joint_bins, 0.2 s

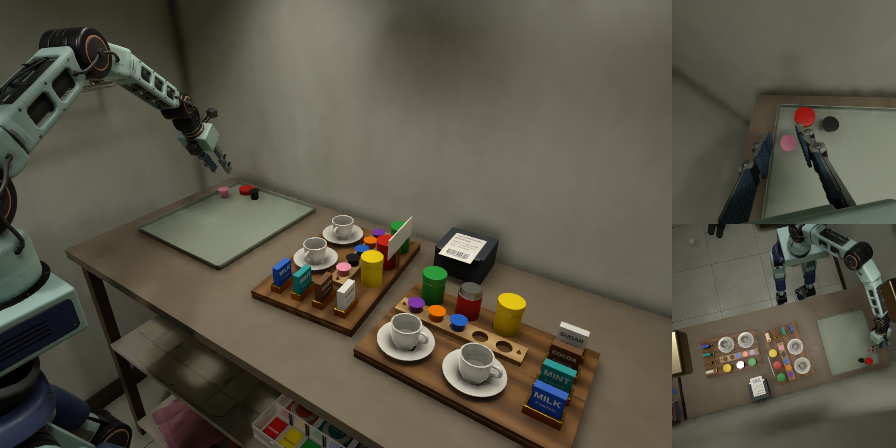R joints -29 62 -5 63 -3 21 12, 753 337 896, 54 18 -82, 32 -95 0, 42. Torso joints 386. Base. Camera -111 -747 1424, 71 51 -49, 58 -81 -1

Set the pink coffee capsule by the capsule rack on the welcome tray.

127 139 127 123 128 122 130 77 128 128 128 128
